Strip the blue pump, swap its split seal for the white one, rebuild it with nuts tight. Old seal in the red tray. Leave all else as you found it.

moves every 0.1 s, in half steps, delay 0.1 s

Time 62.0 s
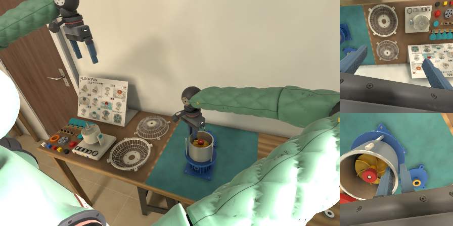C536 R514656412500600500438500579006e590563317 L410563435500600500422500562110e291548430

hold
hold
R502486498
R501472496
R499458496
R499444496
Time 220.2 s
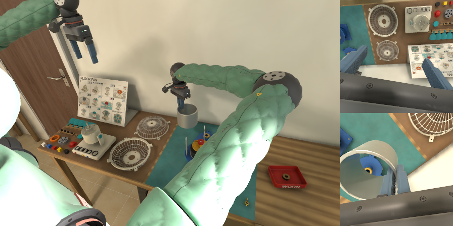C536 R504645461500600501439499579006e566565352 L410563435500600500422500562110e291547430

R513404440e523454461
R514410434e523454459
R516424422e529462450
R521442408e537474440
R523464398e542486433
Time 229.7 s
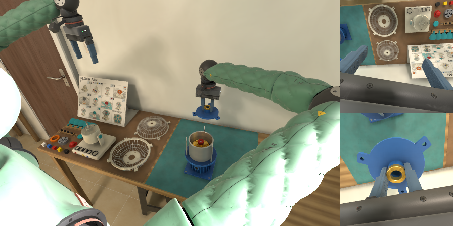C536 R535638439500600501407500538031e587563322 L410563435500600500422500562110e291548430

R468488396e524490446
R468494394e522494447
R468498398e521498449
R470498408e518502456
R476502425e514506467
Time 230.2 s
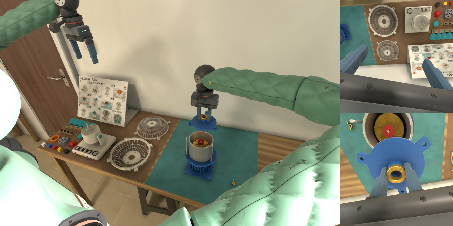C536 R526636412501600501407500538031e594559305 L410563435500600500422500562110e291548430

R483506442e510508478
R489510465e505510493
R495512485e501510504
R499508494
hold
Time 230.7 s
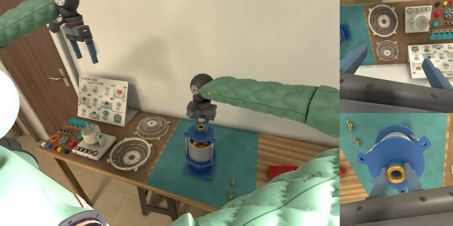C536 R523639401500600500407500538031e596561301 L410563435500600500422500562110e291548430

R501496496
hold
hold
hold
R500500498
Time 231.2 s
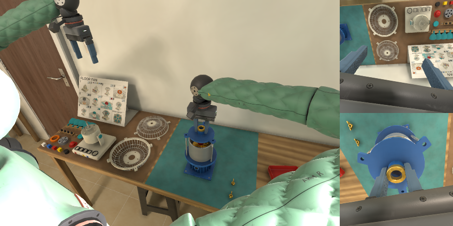C536 R523639401500600500407500538031e596561300 L410563435500600500422500562110e291548430

R500504498
R502506498
R502506498
R499506496
R499506496
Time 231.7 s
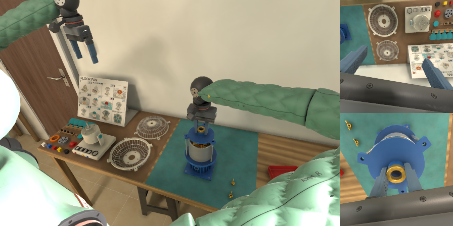C536 R523641401500600500407500538031e596562301 L410563435500600500422500562110e291548430

R502508498
R502508498
R500506498
R499506496
R499506496
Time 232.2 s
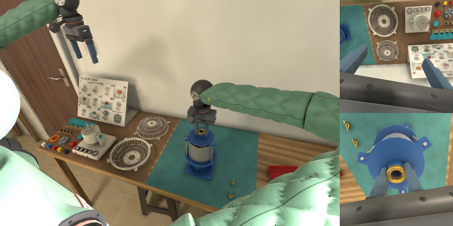C536 R523645401500600500407500538031e596564302 L410563435500600500422500562110e291548430

R502506498
R502506498
R499506496
R499506496
hold
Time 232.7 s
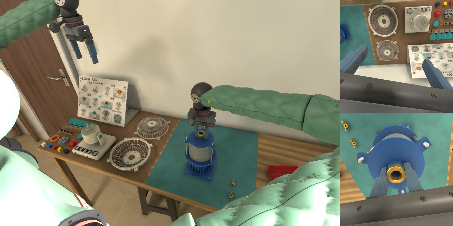C536 R523647401500600500407500538032e596565302 L410563435500600500422500562110e291548430

hold
R502500498500500500514
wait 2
R502498498
R499486496
R499470496
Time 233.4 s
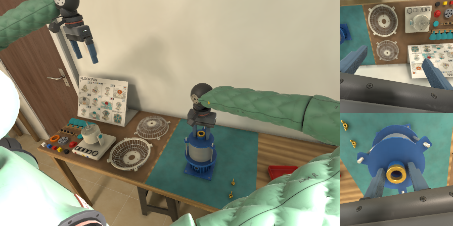C536 R523647401500600500407500538045e596565302 L410563435500600500422500562110e291548430

R499450496e496478501
R503438495500500500484e495472497
R514446487e499480486
R528464474e507492470
R547480458e516502446
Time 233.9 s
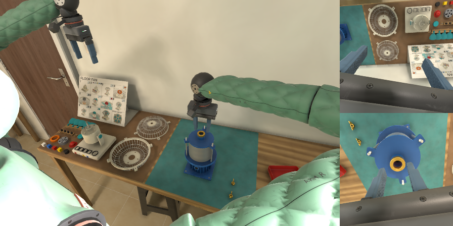C536 R525635400500600500407500538029e597559296 L410563435500600500422500562110e291548430

R568494442e522514425
R577504434e523524416
R580514430e521526408
R572540438
R560564450
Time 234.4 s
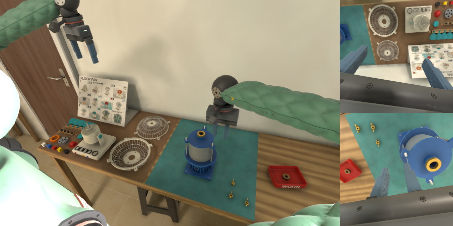C536 R544636384500600500407500538029e603565271 L410563435500600500422500562110e290548430

R542584464
R530600474e508546486
R523604479e506542497
R521600480e504542501
R517600483e503546507
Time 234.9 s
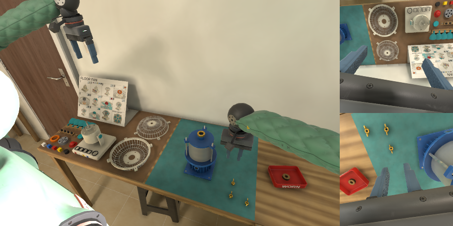C536 R554662376500600500407500538029e605577264 L410563435500600500422500562110e291548430

R512592488e503542514
R506582491e501538518
R503560495e500528520
R502540498e499520518
R500524498e499514516
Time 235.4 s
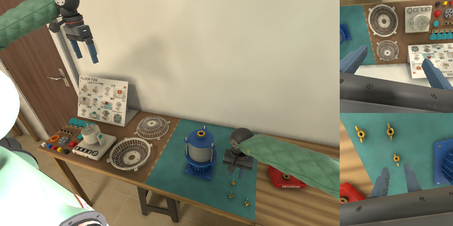C536 R556685373500600500407500538029e605585266 L410563435500600500422500562110e291549430

R500506498
hold
hold
hold
R500506498500496500500
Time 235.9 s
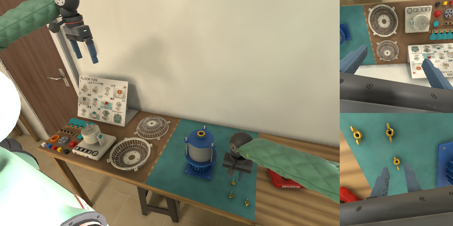C536 R556687373500600500407500538029e605585266 L410563435500600500422500562110e291548430

R500518500500492500500
R500530498500492500500
R500540498500494500500
R500536498
R500526498
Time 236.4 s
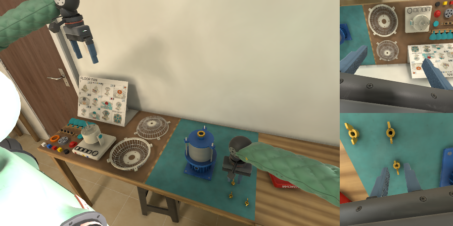C536 R556695374500600500405500533029e605589269 L410563435500600500422500562110e291548430

R500516498
hold
R500500498
R500498498502500500477
hold
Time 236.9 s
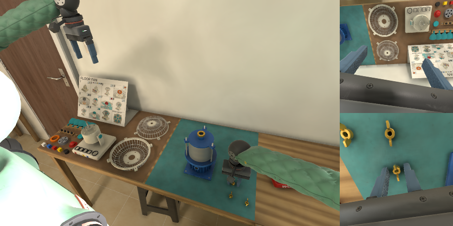C536 R556698374500600500405500533029e605591269 L410563435500600500422500562110e291548430

hold
hold
hold
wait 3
R500486498
R500470498e501488506
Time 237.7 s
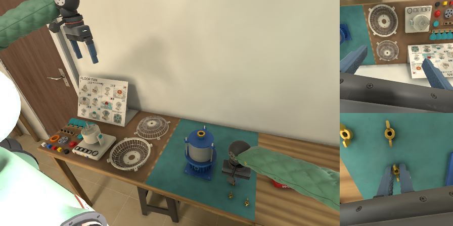C536 R556698374500600500405500533014e605590269 L410563435500600500422500562110e291548430

R498446500e500476500
R496424503e500468498
R491406508e498466502
R488392514498502500500e498462509
R487388519e497456515
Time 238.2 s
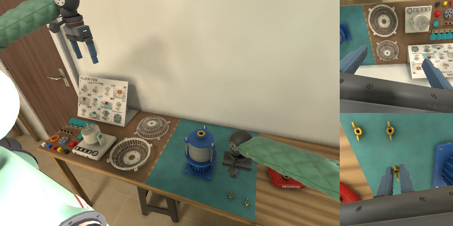C536 R555678375500600501406500533014e605581267 L410563435500600500422500562110e290548430

R486394521500502500500e494456522
R482394524e494458523
R479396528500502500500e492460534
R470408544e490460555
R459424561500502502500e486464576
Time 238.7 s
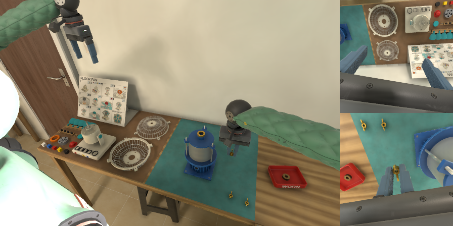C536 R550650383500600500406500535014e603568273 L410563435500600500422500562110e290548430

R451454574e480476599
R445478586500502500500e477486612
R443494586e473492613
R446496581502502500500e469496606
R455496565e472500587
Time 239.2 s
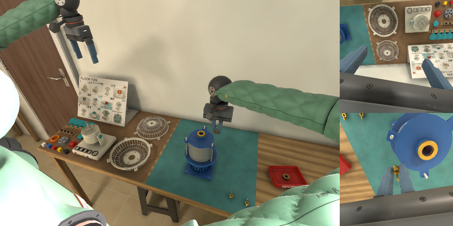C536 R536642406500600499407500536014e596563300 L410563436500600500422500562110e291548430

R466496547
R479498530
R489500516
R495500505
hold
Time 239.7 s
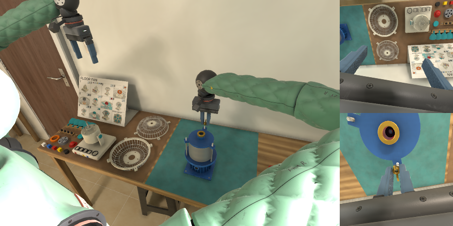C536 R529642417500600500407500537014e593563310 L410563435500600500422500562110e291548430

hold
hold
R501502496
R501506496
R502508498
R500508498
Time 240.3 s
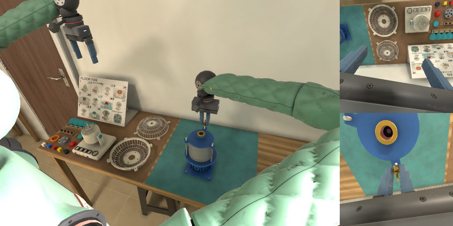C536 R529643417500600500407500537014e593564310 L410563435500600500422500562110e291548430

R499508496
R499508496
R500508498
R500508498
R502508498
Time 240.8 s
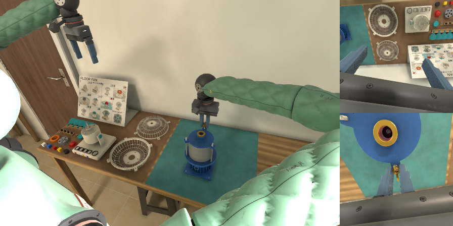C536 R529646417500600500407500537014e593565310 L410563435500600500422500562110e291548430

R501506496
hold
hold
R500500498500500500514
R500498498
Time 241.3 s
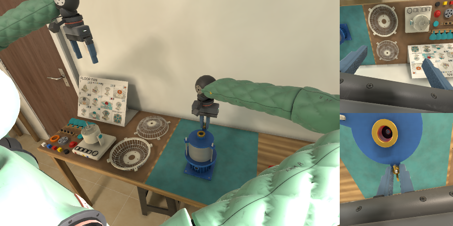C536 R529647417500600500407500537014e593566311 L410563435500600500422500562110e291548430

hold
R502494498
R501486496
R499476496
R499468496
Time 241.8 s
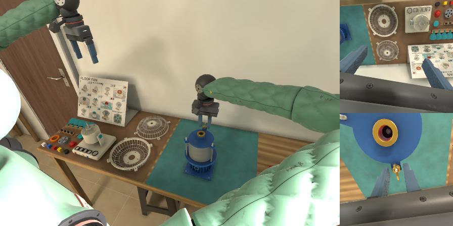C536 R529645417500600500407500537028e593565310 L410563435500600500422500562110e291548430

R501466496500500500472e495484505
R509476494
R519490490
R526500487
R526506487
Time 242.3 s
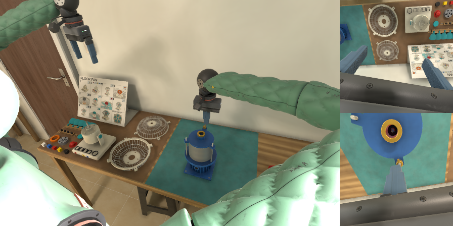C536 R532641415500600500407500537000e594563307 L410563435500600500422500562110e291548430

R517514491
R505522493
R487516484
R473504475
R462496481
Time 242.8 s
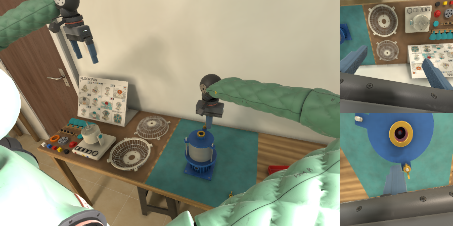C536 R531645412500600500407500537000e595565305 L410563435500600500422500562110e290548430

R458496496e488498531
R462498515e482496544
R471498532
R489498539
R507498539
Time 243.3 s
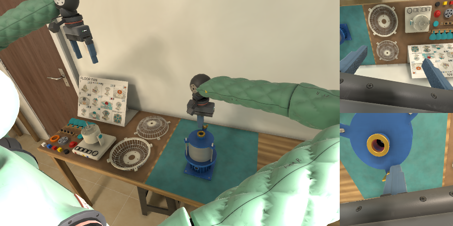C536 R523645417501600500407501537000e591564314 L410563435500600500422500562110e291548430

R526498530
R538498519
R543496500
R541496482
R532498465
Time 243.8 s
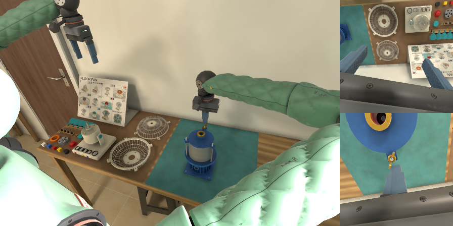C536 R532645421500600500407500537000e593565312 L410563435500600500422500562110e291548430

R516498456e511502473
R498496456e506496480
R478496459
R464498472
R457498490
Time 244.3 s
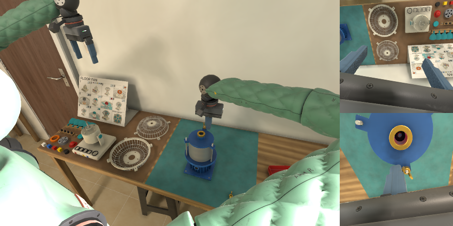C536 R530645411501600500407500537000e595564305 L410563435500600500422500562110e290548430

R459498510
R468498524
R482498536
R499498539e483502540
R517498533
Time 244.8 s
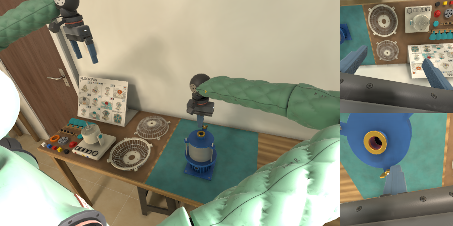C536 R524645418500600500407501537000e591564314 L410563435500600500422500562110e291548430

R533496526
R542498508
R543498490
R536498473
R525496461
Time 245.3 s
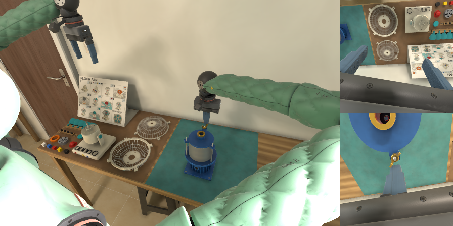C536 R533645420500600500407500537000e593565311 L410563435500600500422500562110e291548430

R506496456
R487498456e505496485
R471498467
R459496479
R457498500
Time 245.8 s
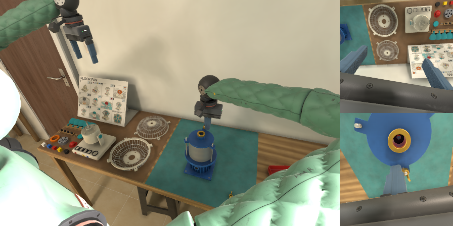C536 R529645411501600500407500537000e595564306 L410563435500600500422500562110e290548430

R461498518
R473498532
R491498538
R511498537
R526498532
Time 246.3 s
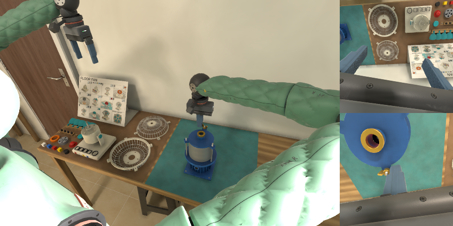C536 R524645420500600500407501537000e591565315 L410563435500600500422500562110e291548430

R540498517e499508506
R542498498e504502491
R539496480
R532496465
R515496459
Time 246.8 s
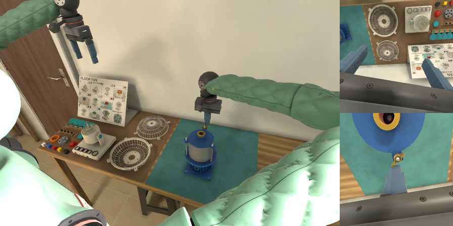C536 R534645419500600500407500537000e594565309 L410563435500600500422500562110e291548430

R498498456
R487498466
R488496478
R494488489
R497480496
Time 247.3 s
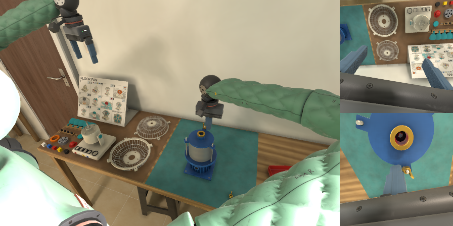C536 R532644412500600500407500537000e595565304 L410563435500600500422500562110e291548430

R494474503
R491474508500500500530
R492484510
R494492509
R497496505
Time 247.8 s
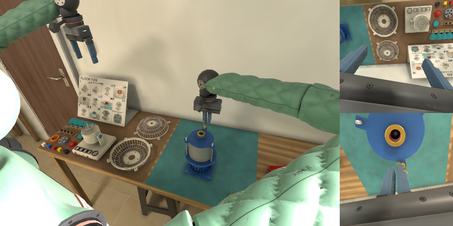C536 R530640414500600500407500537027e594563307 L410563435500600500422500562110e291548430

hold
hold
hold
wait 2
R504498489e500502502
R510498476e504498489
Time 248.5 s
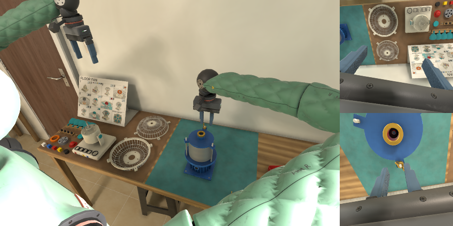C536 R530640414500600500407500537030e594563306 L410563435500600500422500562110e291548430

R522496457
R533498439
R540498421
R544498410
R546502408e522514410
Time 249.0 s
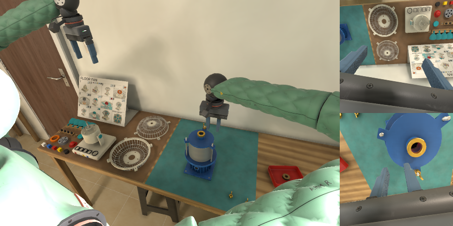C536 R538640399501600500407500537030e600564287 L410563435500600500422500562110e291548430

R548510407e517516409
R546524412498502500500e514522414
R545538414e512530414
R540552421e510536423
R537562428500500500500e507540429
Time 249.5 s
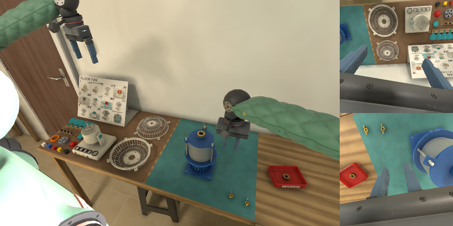C536 R551647376500600500407500537030e604570261 L410563435500600500422500562110e290548430

R536568430e504540434
R534570432e501538439
R532572435e499536441
R531572437e498534445
R527572448
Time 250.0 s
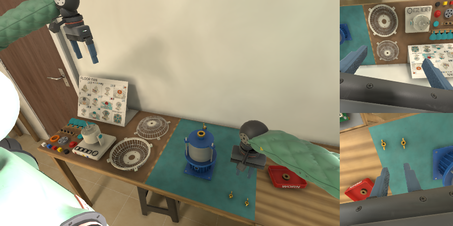C536 R560667357500600500407500537030e604581241 L410563435500600500422500562110e291548430

R519574462
R510566478
R502554491
R500534498
R498518498
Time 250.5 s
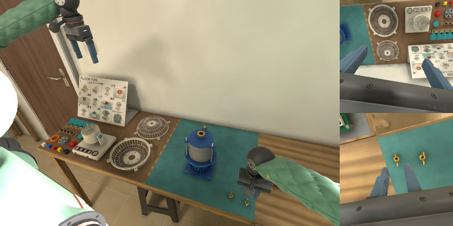C536 R564685350500600500407500537030e604587238 L411563435500600500422500562110e291548430

R498506498
hold
hold
hold
hold
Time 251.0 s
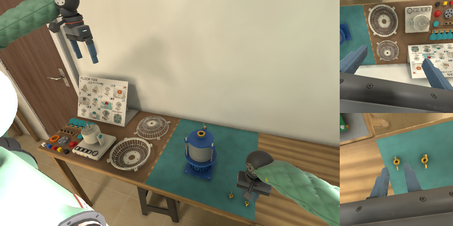C536 R564687350500600500407500538030e604588238 L410563435500600500422500562110e291548430

hold
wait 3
R498506500500504500500
R498518500500508500500e503500518
R500532498500506500500
R500538498500504500500
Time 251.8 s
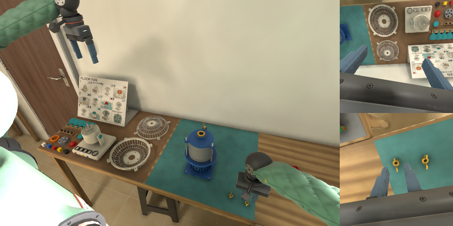C536 R564691350500600500409500541030e604588240 L410563435500600500422500562110e291548430

R500536498
R500526498
R498514498
R500504498
R500500498
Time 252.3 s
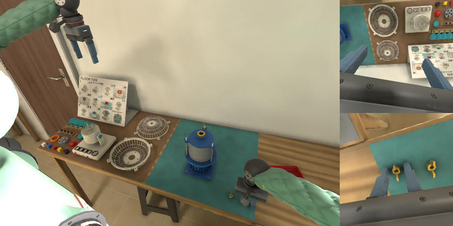C536 R564698350500600500409500542030e604591242 L410563435500600500422500562110e291548430

hold
R498498500500500500476
hold
hold
R500496498
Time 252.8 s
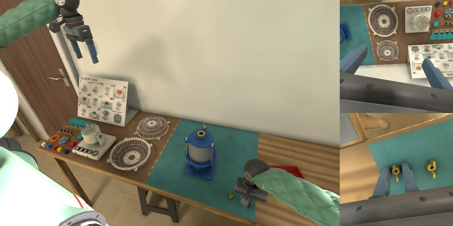C536 R564698350500600500409500542014e604591242 L410563435500600500422500562110e291548430

hold
hold
R500498498
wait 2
R500486498
R498470498
R493444503
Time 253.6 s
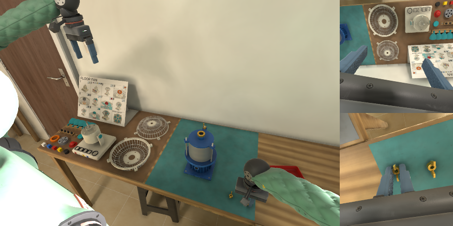C536 R564696350500600500409500542014e604590241 L410563435500600500422500562110e291548430

R487424509e500474502
R473412519e502466522
R459404532500498500500e505464536
R452406538e504464552
R447408543500498500500
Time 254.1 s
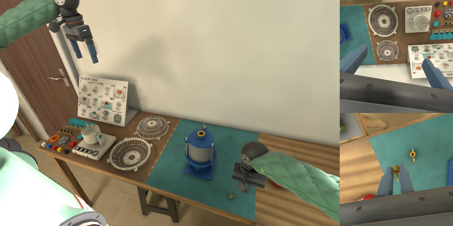C536 R557674356500600500409500541014e604581246 L410563435500600500422500562110e291548430

R447412543
R447414541500498500500
R443412543e497456572
R440418546500498500500e492452585
R433434554e490460596
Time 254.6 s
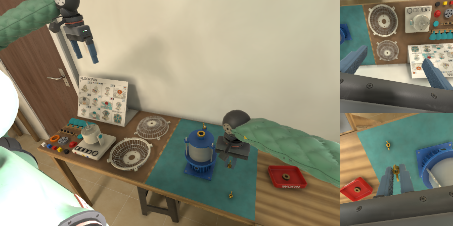C536 R542650368500600500408500540014e604570263 L410563435500600500422500562110e291548430

R424452561500498502500e486466607
R417470567500498502500e482474618
R419486566e476484621
R417496567500498500500e472490621
R422498562e468494612
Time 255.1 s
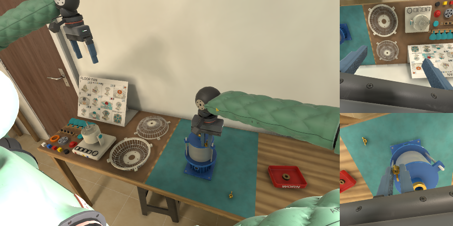C536 R521641387500600499408500538014e598562294 L410563435500600500422500562110e291548430

R434498551e471498593
R452498538502498502500e476500568
R468500522
R482500512
R493498503
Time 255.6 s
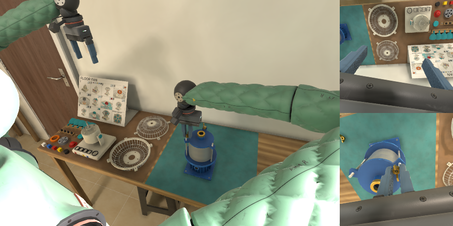C536 R506642398500600500407500537014e593561310 L410563435500600500422500562110e291548430

hold
hold
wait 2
R501498496
hold
hold
